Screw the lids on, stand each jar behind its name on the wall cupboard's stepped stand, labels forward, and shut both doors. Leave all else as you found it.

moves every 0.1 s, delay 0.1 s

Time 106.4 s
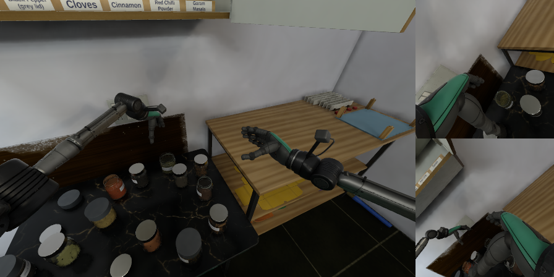C538 R530582349403515517518500598096t515481619i521613620m504614621r488614617l472611597e624564251 L447608398500600501486501401096t515514622i521392623m504391625r488391621l472394601e416564293 E500536

R500522500e501524500 L500524499499500500500e501532501
R500524501500500500500e500524501 L500525501e501532501
R500527501e500525501 L500527501e501532501
R500524500e500525501 L500524500e500531501
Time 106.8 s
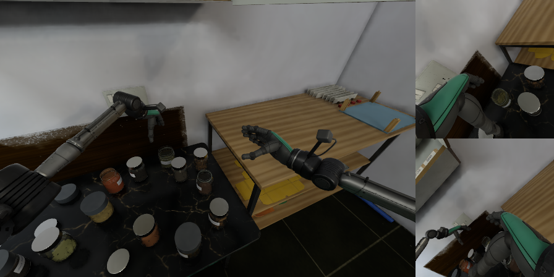C540 R530583346403515517517500598096t515481619i521613620m504614621r488614617l472611597e624563248 L447609395500600500486500401096t515514622i521392623m504391625r488391621l472394601e416566291 E500536

R500521500e501524500 L500521500e499529502
R500521500499500500500e501524500 L500521500e498528502
R500522500e501525500 L500522499e498528502
R500520500e501525500 L500521500e498528502
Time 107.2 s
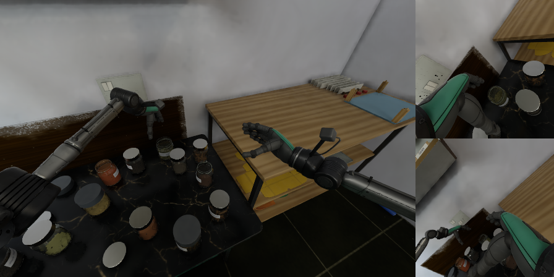C541 R531583343403515517518501598096t515481619i521613620m504614621r488614617l472611597e624563245 L447609391500600500486500401096t515514622i521392623m504391625r488391621l472394601e416569288 E500536

R500520500e501525500 L500520500e498528502
R499521500e500525500 L500521500e498528503
R499520500e500525500 L499520499499500500500e498528503
R500520499e501525500 L500520500e498528503
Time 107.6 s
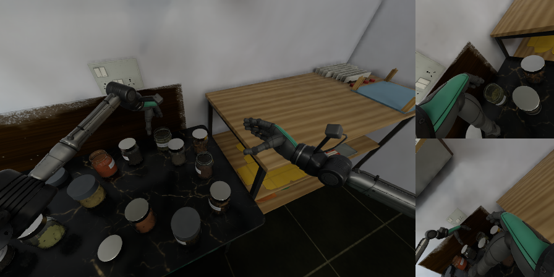C544 R530582339403515517518501598096t515481619i521613620m504614621r488614617l472611597e624564240 L447608387500600500486500401096t515514622i521392623m504391625r488391621l472394601e415571284 E500536

R500520499e501526499 L500521500e497530503
R500522500e500527500 L500522500e497532502
R499522500e500528500 L500521500e498532502
R499520500e500527499 L500519500e498531503
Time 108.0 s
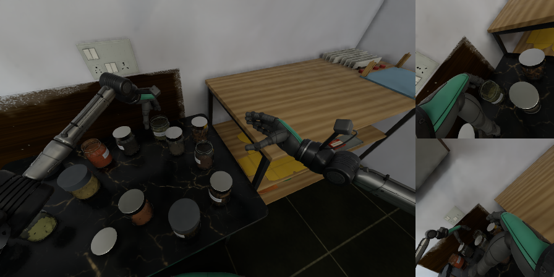C546 R531579333403515517518501598096t515481619i521613620m504614621r488614617l472611597e624563235 L447605382500600499486499401096t515514622i521392623m504391625r488391621l472394601e414572280 E500536

R500517499e500527499 L500516500501500500500e498530503
R500512499501500500500e500526498 L500512500e498529504
R500507499e500519498 Le500522503
R499501499e500509499 L500500499
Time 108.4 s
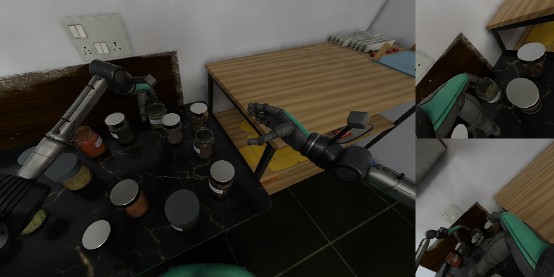C549 R531575329403515518518501598096t515481619i521613620m504614621r488614617l472611597e624564229 L447601377500600500486500401096t515514622i521392623m504391625r488391621l472394601e413574277 E500536

Re500501500
L500499499
L500502500500500500500
hold
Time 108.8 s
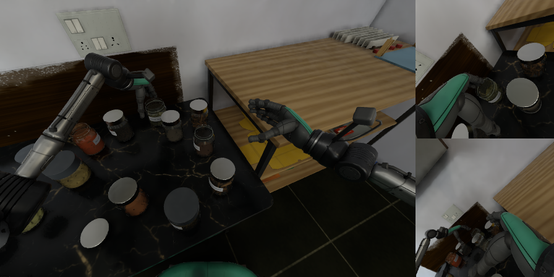C550 R530573327403515518518500598096t515481619i521613620m504614621r488614617l472611597e624564228 L447598376500600500486501401096t515514622i521392623m504391625r488391621l472394601e413574276 E500535

L500502501
L499501506
L499501514
L498502525
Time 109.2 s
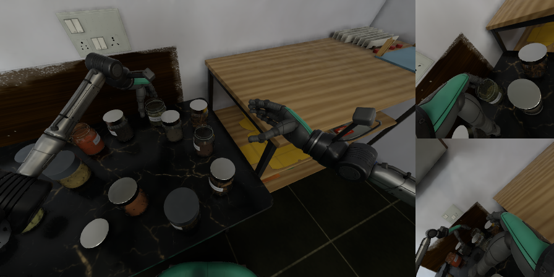C550 R530573327403515518518500598096t515481619i521613620m504614621r488614617l472611597e624564228 L447598377500600501486501401096t515514622i521392623m504391625r488391621l472394601e414574277 E500536

L497502532
L497502535
L497502532500500500500
L498501524
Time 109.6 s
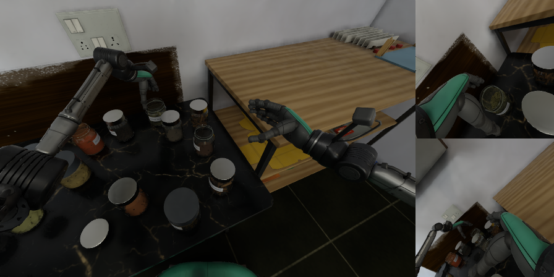C550 R530573327403515518518500598096t515481619i521613620m504614621r488614617l472611597e624564228 L446599391500600500486500401096t515514622i521392623m504391625r488391621l472394601e421567285 E500536

L499501515
hold
hold
L499500500
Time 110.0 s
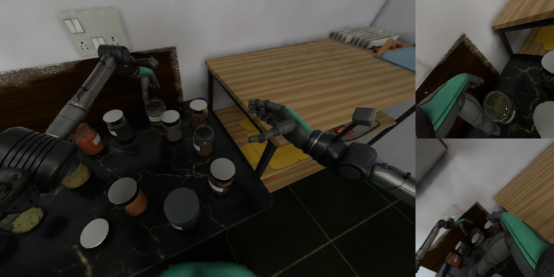C550 R530573327403515518518500598096t515481619i521613620m504614621r488614617l472611597e624564228 L445599396500600500486500401096t515514622i521392623m504391625r488391621l472394601e427561290 E500536

hold
hold
L499505500
L498511500
L498520500
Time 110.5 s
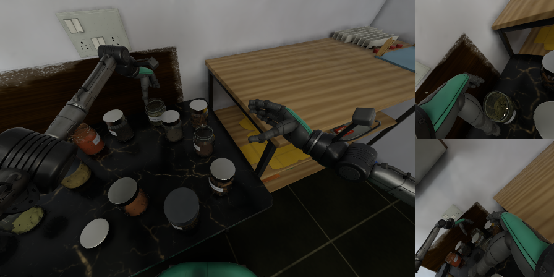C550 R530573327403515518518500598096t515481619i521613620m504614621r488614617l472611597e624564228 L445599396500600500486500401096t515514622i521392623m504391625r488391621l472394601e427562290 E500536

L498525500
L499526500
L500522501
L500516500
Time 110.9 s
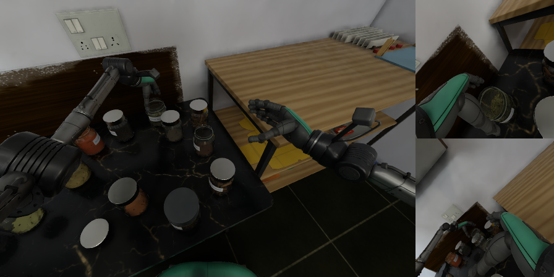C550 R530573327403515518518500598096t515481619i521613620m504614621r488614617l472611597e624564228 L444609396500600500486500401096t515514622i521392623m504391625r488391621l472394601e429564289 E500536

L500509500
L500503500
hold
L500500499
